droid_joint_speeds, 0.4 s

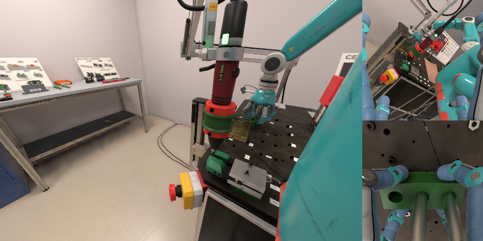R joints 31 113 -78 108 -76 40 -33, 228 -612 884, 0 0 -100, -85 -53 0, 45, tips 0 -30 122, 30 0 122, 0 29 122, -29 0 122. L joints 42 81 -45 116 -1 46 -96, 382 178 1176, 0 -100 1, 0 1 100, 126, tips 0 73 123, 73 0 123, 0 -73 123, -73 0 123. Torso joints 493. Base. Head -46 28. Camera 140 -65 1116, 62 -64 -46, -72 -70 0

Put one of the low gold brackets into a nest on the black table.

[-0.05, -0.08, -0.05, -0.14, 0.06, -0.07, -0.12, 0.76, 0.000, -0.005, 0.002, 0.007, 0.000, 0.004, 0.000, 0.007, 0.004, -0.007, 0.000, 0.005, -0.01, 0.00, 0.00, 0.00, 0.00, 0.00, -0.01, 0.00, 0.000, 0.000, 0.000, 0.000, 0.000, 0.000, 0.000, 0.000, 0.000, 0.000, 0.000, 0.000, 0.000, 0.000, 0.000, 0.000, 0.00, 0.00]
